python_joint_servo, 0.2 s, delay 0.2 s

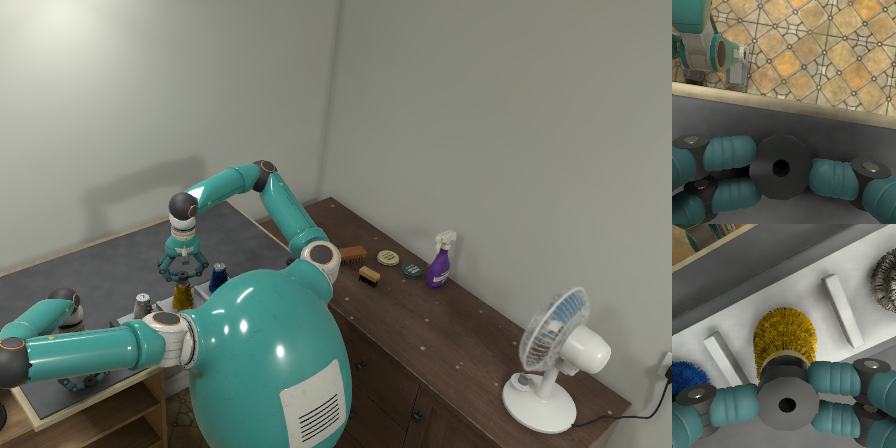R joints 125 38 -67 114 -68 93 -140, 317 31 152, 1 1 -100, 41 91 1, 23, tips 0 -20 129, 12 19 130, -12 20 130. L joints 101 113 -91 139 -71 82 139, 240 349 13, -30 -4 -95, -10 100 -1, 24, tips 0 20 130, 12 -22 132, -12 -19 130. Torso joints 431. Base. Camera -915 769 1323, 57 -61 -56, -67 -73 11
right.servo_j([2.185, 0.666, -1.161, 1.991, -1.188, 1.624, -2.447])
right.gripper.move(0.023)
right.move_thumb(0.000, -0.020, 0.129)
right.move_index(0.012, 0.019, 0.130)
right.move_middle(-0.012, 0.020, 0.130)
left.servo_j([1.759, 1.975, -1.584, 2.433, -1.235, 1.436, 2.432])
left.gripper.move(0.024)
left.move_thumb(0.000, 0.020, 0.130)
left.move_index(0.012, -0.022, 0.132)
left.move_middle(-0.012, -0.019, 0.130)
torso.move(0.431)
base.move(0.000, 0.000, 0.000)

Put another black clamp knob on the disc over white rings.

right.servo_j([2.179, 0.665, -1.165, 1.996, -1.194, 1.620, -2.445])
right.gripper.move(0.008)
right.move_thumb(0.000, -0.017, 0.127)
right.move_index(0.012, 0.016, 0.129)
right.move_middle(-0.012, 0.015, 0.128)
left.servo_j([1.756, 1.974, -1.587, 2.433, -1.241, 1.433, 2.434])
left.move_thumb(0.000, 0.020, 0.128)
left.move_index(0.012, -0.020, 0.129)
left.move_middle(-0.012, -0.019, 0.129)
